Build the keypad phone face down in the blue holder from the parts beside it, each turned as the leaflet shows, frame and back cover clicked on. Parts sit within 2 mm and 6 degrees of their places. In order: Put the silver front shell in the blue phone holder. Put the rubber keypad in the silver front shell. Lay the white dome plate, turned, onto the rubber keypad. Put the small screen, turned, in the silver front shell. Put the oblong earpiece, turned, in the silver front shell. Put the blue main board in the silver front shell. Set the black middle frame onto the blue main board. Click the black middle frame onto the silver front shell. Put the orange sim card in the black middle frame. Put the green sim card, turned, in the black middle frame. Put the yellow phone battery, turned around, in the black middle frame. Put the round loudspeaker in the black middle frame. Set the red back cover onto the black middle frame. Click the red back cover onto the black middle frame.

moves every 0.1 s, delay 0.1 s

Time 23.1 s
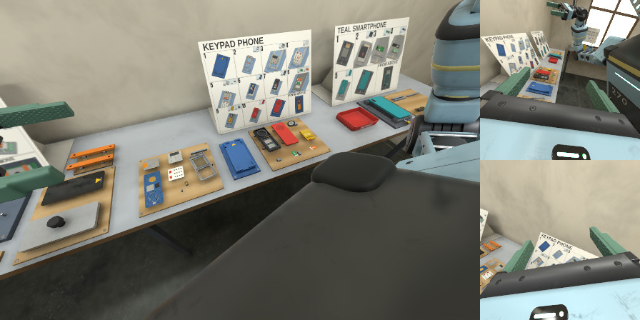C552 R540500361427508568561463570110e609566314 L442539285590507544544504410110e392591209 E463552

hold
B498498497
B494492489
B488485478
B482478468
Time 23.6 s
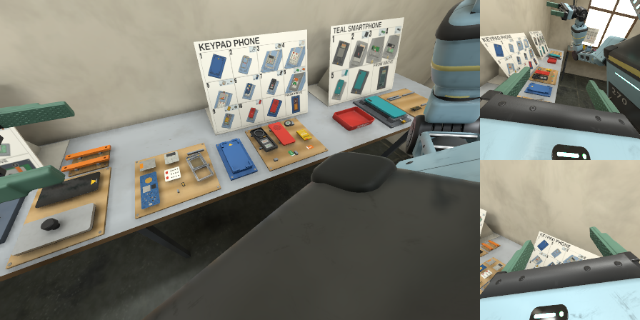C552 R540500361427508568561463570110e610566314 L442539285590507544544504410110e393591209 E463552

B478473461
B475469456
B474468454
B475469456
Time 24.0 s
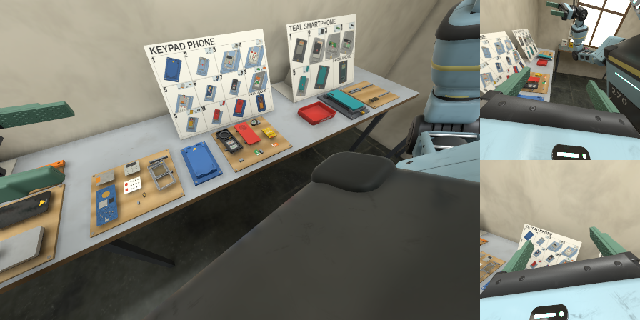C552 R540500361427508568561463570110e609566314 L442539285590507544544504410110e393591209 E463552

B477473460
B481478466
B486483475
B493490486
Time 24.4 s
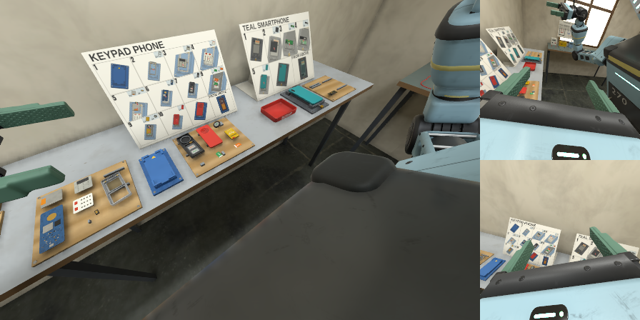C552 R539500361427508568561463570110e609566314 L442539285590507544544504410110e392591209 E463552

hold
hold
hold
hold
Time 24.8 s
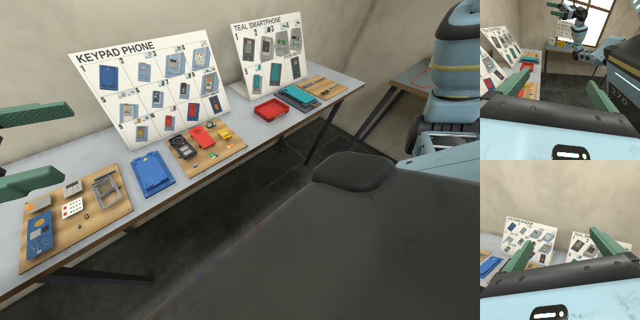C552 R540500361427508568561463570110e610566314 L442539285590507544544504410110e393591209 E463552

hold
hold
hold
E501499
E516493
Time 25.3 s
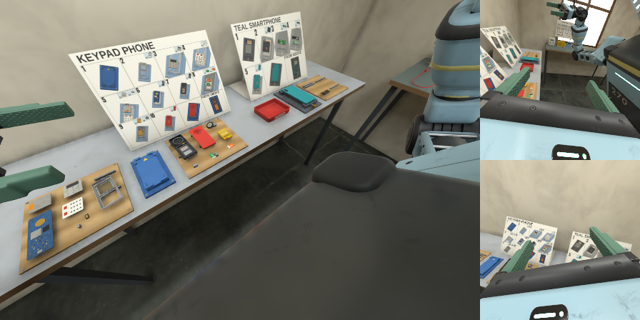C552 R540500361427508568561463570110e609566314 L442539285590507544544504410110e393591209 E463552

E545480
E579466
E605454
E613450
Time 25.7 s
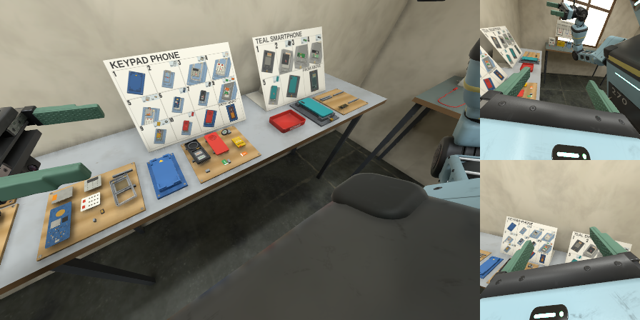C547 R566502349442508581574463556110e624568288 L454541294597507525525504403110e391593230 E475546

E601455
E572468
hold
hold
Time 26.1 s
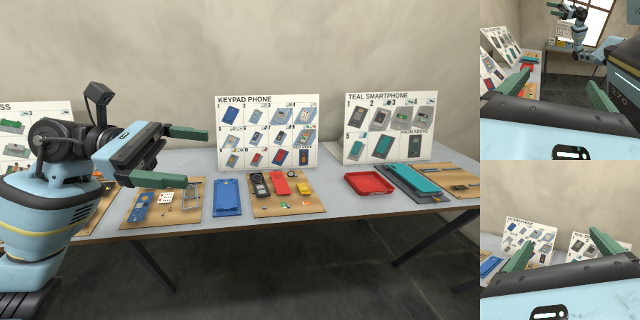C537 R606506313477508597590463524110e637572235 L482545304599507487487504401110e399597268 E497537

hold
hold
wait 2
L500500501
L501500506499496501500
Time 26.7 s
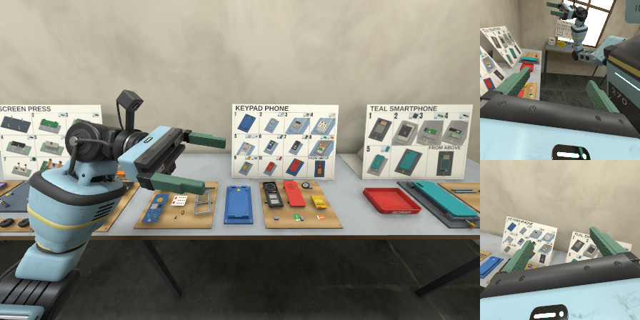C536 R611506306483508598591463519110e638573226 L486545304598507481481504402110e401598273 E500535

L503501513498492503500
L504502523496486504500
L504504532494480506500
L501505538492476508500
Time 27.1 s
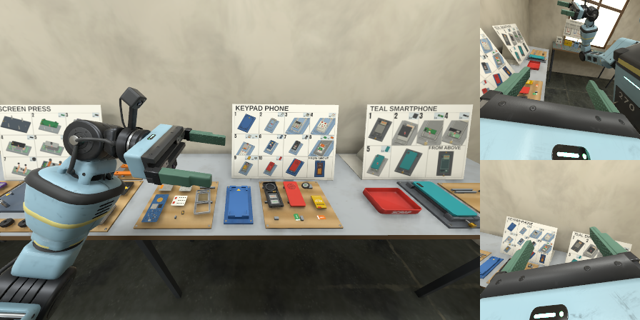C536 R611506306483508598591463519110e638573226 L488546312599512496496499400110e398595274 E500535

L497506540492473508500
L492508539491471509500
L487509536491470509500e490484503
L481510532491470509500
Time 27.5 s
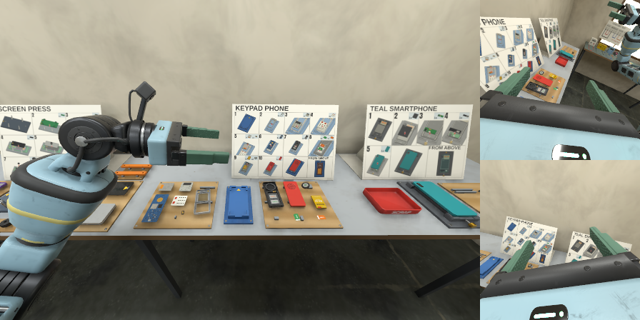C536 R611506306483508598591463519110e638573226 L486549328591526532536489407110e393587276 E500535

L476511527491470509500
L471510521491469510500
L468510515491470510500
L464509508491470510500
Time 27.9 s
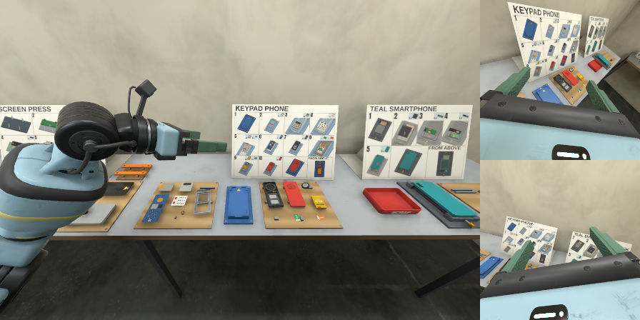C536 R611507306483508598591463519110e638573226 L475554339564544563574487434110e390581277 E500535

L462509501491470509500
L461507494491471509500
L462506488491473509500e494478505
L467504485493477508500e490474502
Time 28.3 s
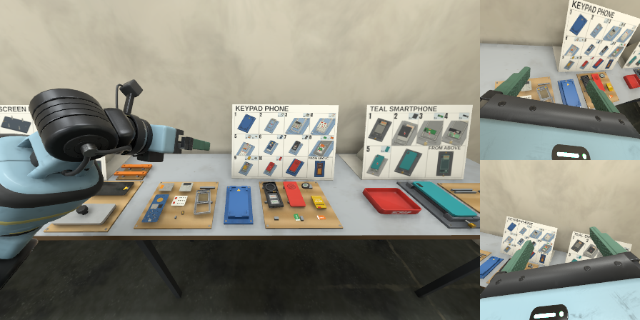C536 R611507306483508598591463519110e638573226 L459557339526559576596492473110e388573279 E500535

L473503485494482506500e490475500
L481502489495487504500e493480500
L489502493497492503500e495487500
L495501496
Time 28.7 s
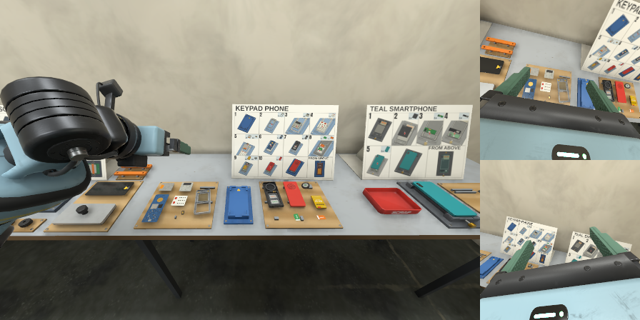C536 R611506306483508598591463519110e638573226 L449558333503566575600499498110e385564279 E500535

hold
L500500500499500500500
hold
hold
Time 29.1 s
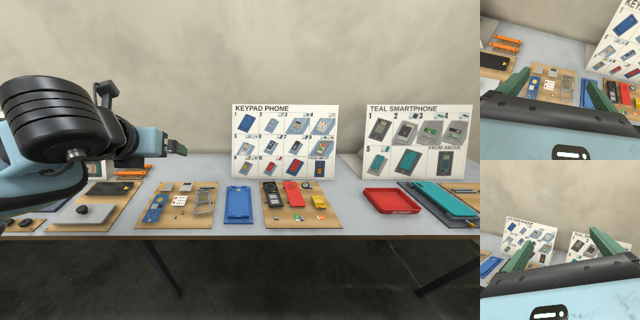C536 R611506306483508598591463519110e638573226 L448558333501567574600500499110e385564279 E500535

hold
hold
R498501502499500501500
R497503504499499502500
R495504505498499502500e499502505
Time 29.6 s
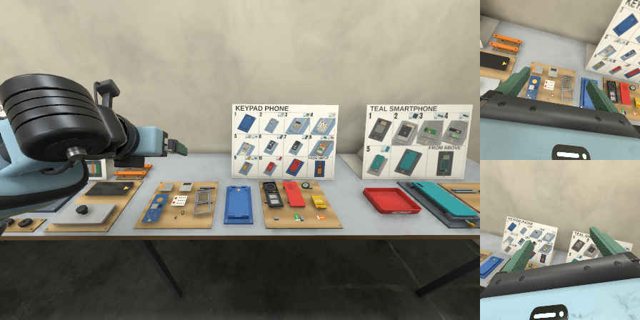C536 R610507307482508598591465520110e638572226 L448558333501567574600500499110e385564279 E500535

R493506506497499503500e498502508
R491507508497499504500e498501507
R489508510497498504500e498501507
R486509511496497505500e498500508
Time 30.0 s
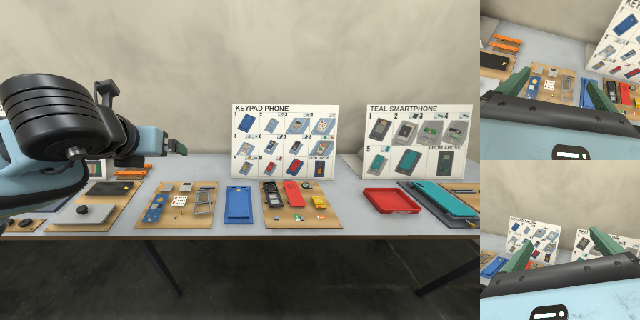C536 R606510311480512597593470523110e637573230 L448558333501567574600500499110e385564279 E500535

R484510512495497506500e497500511
R482511513494498506500e496500514
R480512513494498506500e496499514
R477513513493497506500e496498514
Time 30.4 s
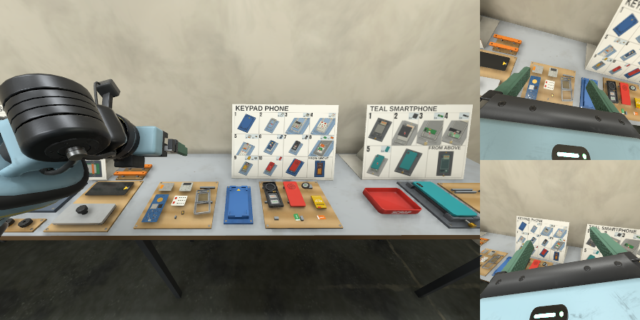C536 R599515316475518595594481528110e636572235 L448558333501567574600500499110e385564279 E500535

R475514514492497506500e496497515
R473513514492497506500e496496515
R471514514492497506500e495496516
R470514513492498505500
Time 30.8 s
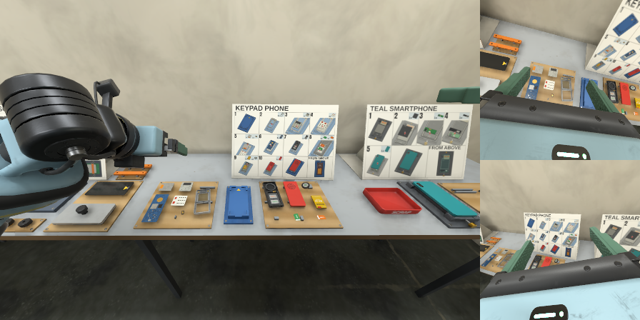C536 R589520321470525592594492533110e634571240 L448558333501567574600500499110e385564279 E500535

R468515512491498504500
R467515510491498504500e493492518
R467515510491499504500e494490517
R467516508491499503500e494489516
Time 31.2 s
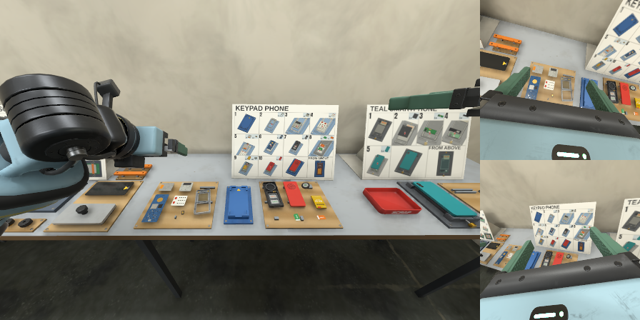C536 R574527327466536587593504536110e631567250 L448558333501567574600500499110e385564279 E500535

R467516507491500502500e493488517
R468516506491500501500e493486516
R469517505491501501500e493485515
R471517504492502500500e493484514
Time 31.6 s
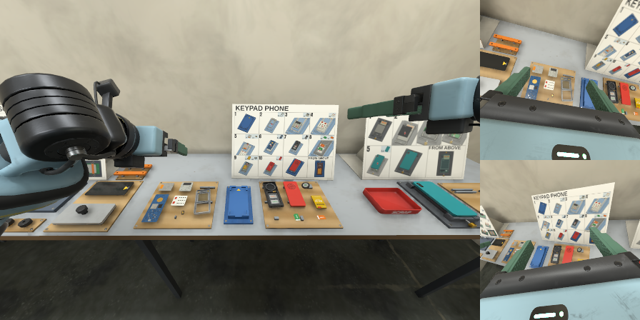C536 R560535330465547581594511534110e628561257 L448558333501567574600500499110e385564279 E500535

R473517502493503499500e493483513
R476517501493503499500e493483512
R480517501493504498500e493482511
R483517501494504497500e493483510
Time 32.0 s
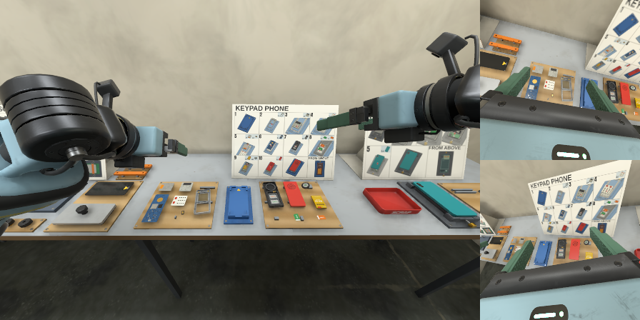C536 R550542331470556577595512528110e624554262 L448558333501567574600500499110e385564279 E500535

R485516501495505497500e493482509
R488516501495506497500e493480508
R491514500496506497500e494480506
R494513500497506497500e494483505
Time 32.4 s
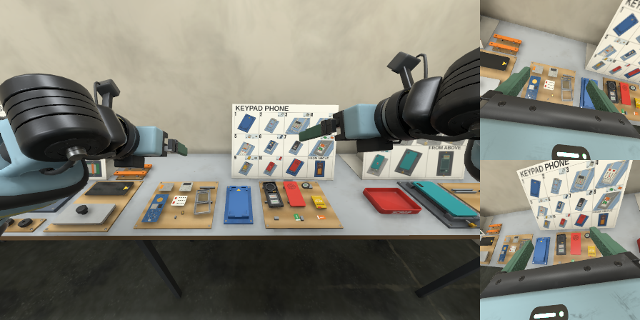C536 R544549331480562575598509519110e622545266 L448558332501567574600500499110e385564279 E500535

R496512500497506497500e494484505
R498512501497506497500e495484503 Le501500500
R500512501498506497500e496486502
R502509500499505497500e496487501
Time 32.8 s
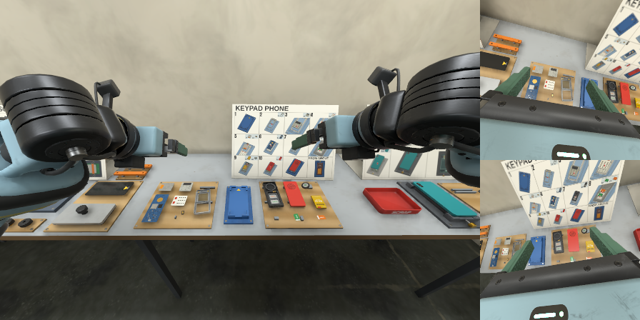C536 R543554331489566575599506509110e619539267 L448558333501567574600500499110e385564279 E500535

R502508500499505497500e495488502
R502506500499505497500e496489502
R503505501500504498500e497490500
R503504501500503498500e500493499
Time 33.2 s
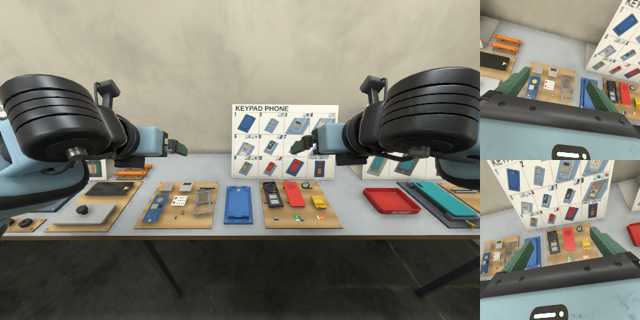C536 R544557332497567574600502502110e618535268 L448558333501567574600500499110e385564279 E500535

R503504500500503498500e498493500
R502503500
hold
hold
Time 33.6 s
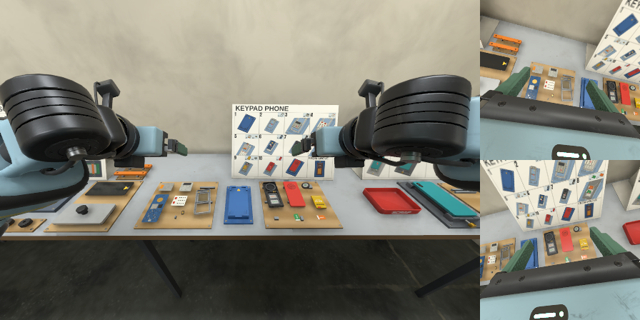C536 R545558332500567575600500499110e618533268 L448558333501567574600500499110e385564279 E500535

hold
R500502500 L500502500
R500507500e498519506 L500507500e501508501
R500515501499501500500e497537511 L500515500e502517503
R500522501e496546512 L501522501499500500500e503524504
